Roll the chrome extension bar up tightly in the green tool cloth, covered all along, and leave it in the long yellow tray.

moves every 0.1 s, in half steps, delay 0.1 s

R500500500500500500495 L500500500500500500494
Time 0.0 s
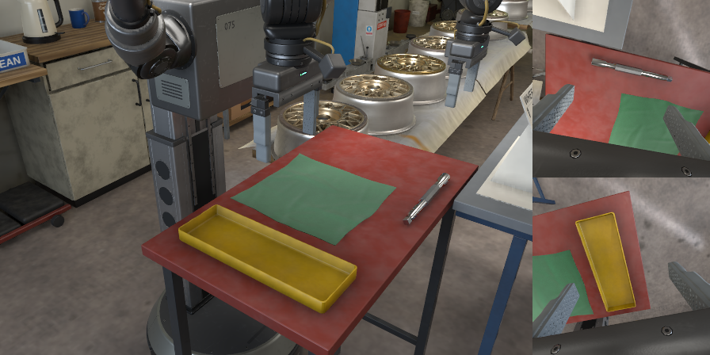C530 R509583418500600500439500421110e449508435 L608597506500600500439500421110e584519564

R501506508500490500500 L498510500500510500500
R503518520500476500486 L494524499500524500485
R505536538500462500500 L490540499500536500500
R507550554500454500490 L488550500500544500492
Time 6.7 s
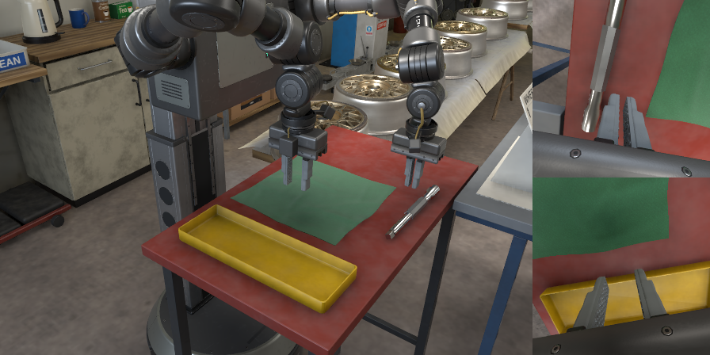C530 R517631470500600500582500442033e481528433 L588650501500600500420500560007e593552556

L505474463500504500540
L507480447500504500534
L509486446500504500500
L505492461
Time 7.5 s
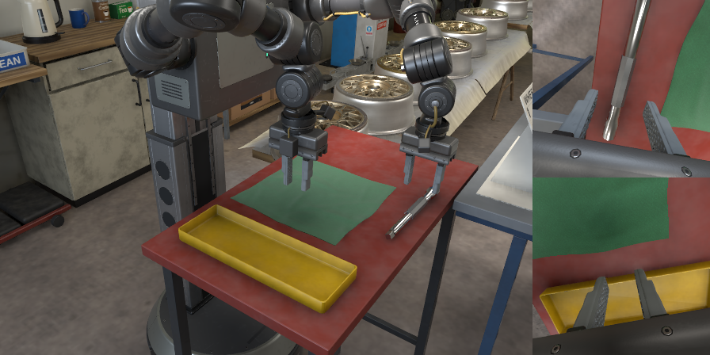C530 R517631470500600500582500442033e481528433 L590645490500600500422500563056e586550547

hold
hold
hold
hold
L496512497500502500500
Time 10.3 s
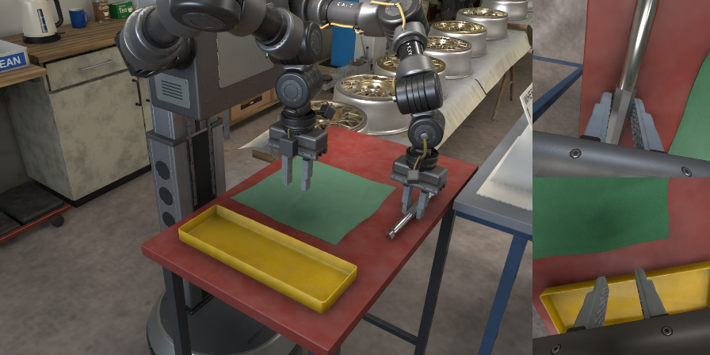C530 R517631470500600500582500442033e481528433 L586661486501600500424500564024e582563541

L500500500500500500490
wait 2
L500488500
L498478502
L487470508500498500500
L468468516e510464515
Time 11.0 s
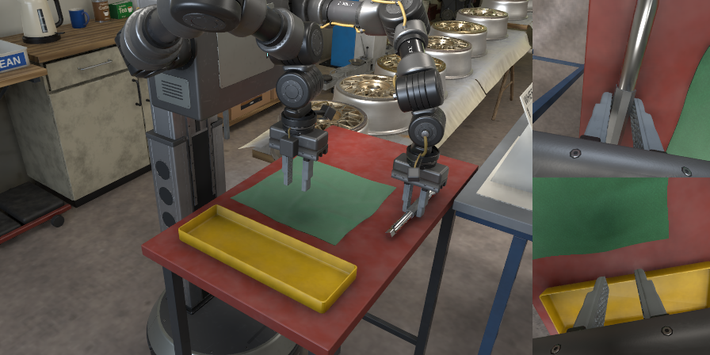C530 R517631470500600500582500442033e481528433 L586659486500600500424500564024e582562542

L443460528500496500500
L425454540500494500500
L406456549500494500500
L400468554500494500500
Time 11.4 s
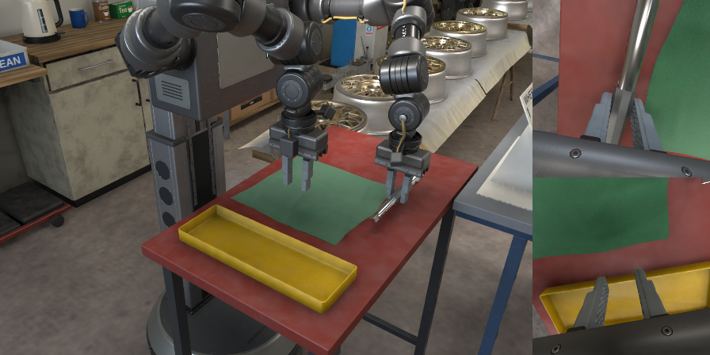C530 R517631470500600500582500442033e481528433 L575652492501600499421501562024e585555545

L398484554502496502500e501486504
L404496551502494502500e496494497
L421502541e493502491
L443504530500496500500e493504491
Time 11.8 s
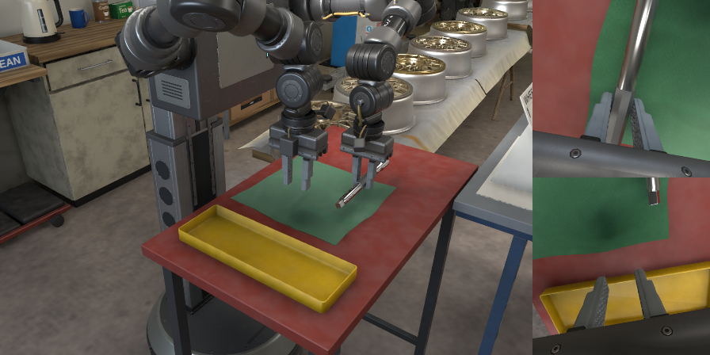C530 R517631470500600500582500442033e481528433 L556649502500600500419500559024e586552547

L472500516
hold
hold
L498498500
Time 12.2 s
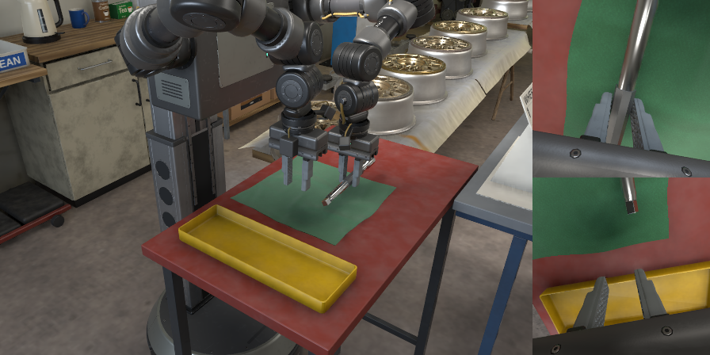C530 R517631470500600500582500442033e481528433 L551650504500600500418500558024e585552546

hold
B496500499
B485500496
B468500491
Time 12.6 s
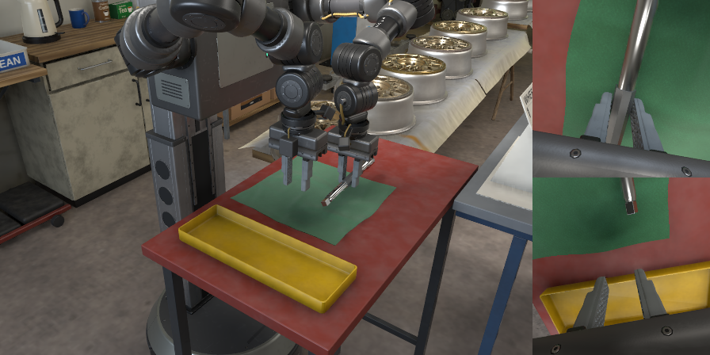C530 R516631470499600500582501442033e481528434 L550650505500600500419500558024e585553547

L495492505 B454501487
B446501484
B444501484
B447501487
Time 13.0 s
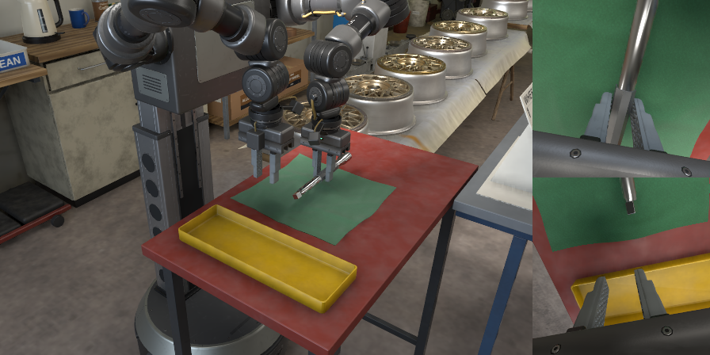C530 R497631480500600500580500439033e463528443 L533650513500600500421500561024e571552553

B458500489
B474500494
hold
hold
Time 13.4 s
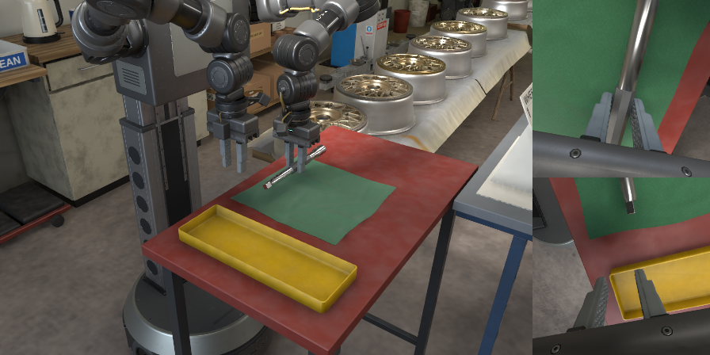C530 R483631490500600500578500437033e446528454 L519650521501600499422501563024e557552560

hold
hold
hold
hold
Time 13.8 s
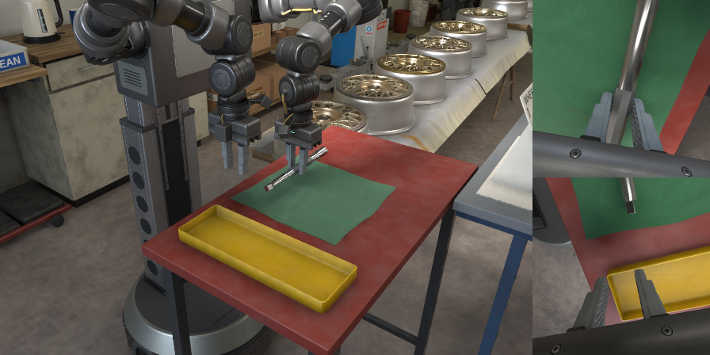C530 R484631488499600500578500437033e445528454 L520650520500600500422500563024e557552560

hold
hold
L502512498
L502524500
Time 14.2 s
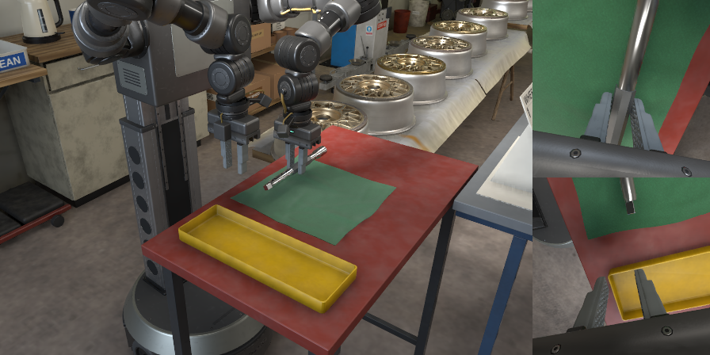C530 R484631489500600500578500437033e445528454 L520650520500600500422500563024e557552560

L502536502502502500500
L504538499
L502536500
L500528498
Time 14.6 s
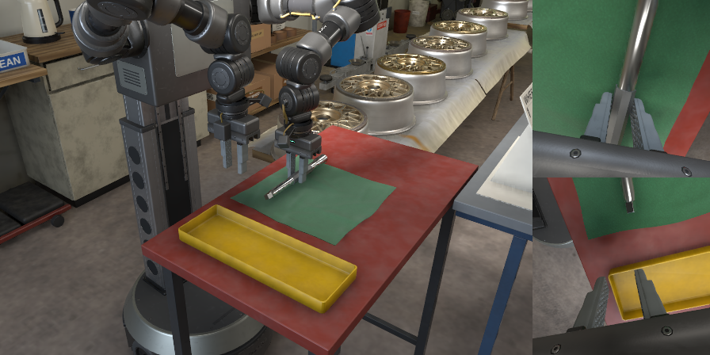C530 R483631489500600500578500437033e445528454 L520657520500600500423500564024e557557559

L498514500
L500506502500500500510
L500502502500500500508
L500500502500500500518
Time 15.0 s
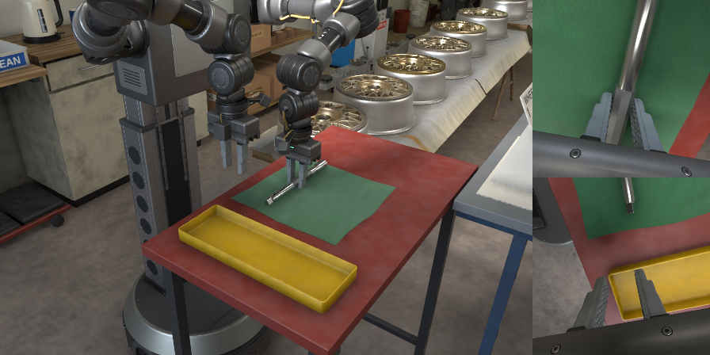C530 R483631489500600500578500437033e445528454 L520660520500600500423500564029e556561559

L500498500
R500500502 L500494500
R502506512 L500480500
R503516526 L501462504
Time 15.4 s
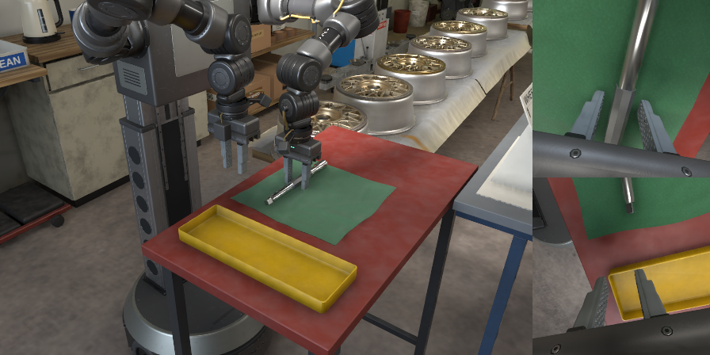C530 R483631489500600500578500437033e445528454 L520660520500600500423500564042e556561559

R508530545498500498500 L499446522
R512540561497502496500 L496440545498500498495e520450528
R514546575497502496500 L494458577e527456537
R515550583497502496500 L491480600497500496492
